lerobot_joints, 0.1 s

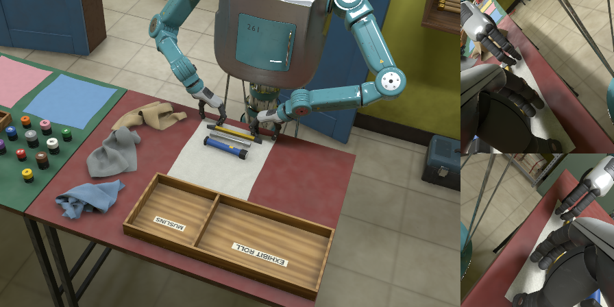R joints 1 35 -27 122 55 -73 -50, 278 -135 778, 0 0 -100, 6 100 0, 47, tips 15 16 125, 21 78 126, 4 78 125. L joints 56 44 -95 115 64 -39 -24, 293 75 779, 0 0 -100, 6 100 0, 46, tips 15 -17 125, 21 -77 126, 4 -77 126. Torso joints 321. Base. Camera 1647 282 2025, -69 -17 -70, -29 95 6
{"right_j1.pos": 0.8, "right_j2.pos": 35.3, "right_j3.pos": -27.4, "right_j4.pos": 121.6, "right_j5.pos": 55.5, "right_j6.pos": -72.5, "right_j7.pos": -50.1, "right_grip.pos": 48, "right_thumb_x.pos": 15.1, "right_thumb_y.pos": 16.3, "right_thumb_z.pos": 124.6, "right_index_x.pos": 21.1, "right_index_y.pos": 77.8, "right_index_z.pos": 125.6, "right_middle_x.pos": 4.4, "right_middle_y.pos": 77.8, "right_middle_z.pos": 125.3, "left_j1.pos": 56.2, "left_j2.pos": 44.5, "left_j3.pos": -94.6, "left_j4.pos": 115.3, "left_j5.pos": 63.5, "left_j6.pos": -39.4, "left_j7.pos": -24.0, "left_grip.pos": 47, "left_thumb_x.pos": 15.4, "left_thumb_y.pos": -16.7, "left_thumb_z.pos": 124.8, "left_index_x.pos": 21.0, "left_index_y.pos": -77.4, "left_index_z.pos": 125.5, "left_middle_x.pos": 3.6, "left_middle_y.pos": -77.1, "left_middle_z.pos": 125.6, "t1.pos": 321.0, "forward.pos": 0.0, "left.pos": 0.0, "turn_left.pos": 0.0}

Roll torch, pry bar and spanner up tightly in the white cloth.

{"right_j1.pos": 0.5, "right_j2.pos": 35.2, "right_j3.pos": -27.6, "right_j4.pos": 121.3, "right_j5.pos": 55.2, "right_j6.pos": -72.1, "right_j7.pos": -50.4, "right_grip.pos": 49, "right_thumb_x.pos": 15.3, "right_thumb_y.pos": 16.1, "right_thumb_z.pos": 124.6, "right_index_x.pos": 21.1, "right_index_y.pos": 78.0, "right_index_z.pos": 125.6, "right_middle_x.pos": 4.3, "right_middle_y.pos": 78.4, "right_middle_z.pos": 125.3, "left_j1.pos": 55.9, "left_j2.pos": 44.4, "left_j3.pos": -94.7, "left_j4.pos": 115.0, "left_j5.pos": 63.2, "left_j6.pos": -39.1, "left_j7.pos": -24.1, "left_grip.pos": 47, "left_thumb_x.pos": 15.1, "left_thumb_y.pos": -17.0, "left_thumb_z.pos": 124.8, "left_index_x.pos": 21.0, "left_index_y.pos": -77.6, "left_index_z.pos": 125.5, "left_middle_x.pos": 3.6, "left_middle_y.pos": -77.2, "left_middle_z.pos": 125.6, "t1.pos": 321.0, "forward.pos": 0.0, "left.pos": 0.0, "turn_left.pos": 0.0}
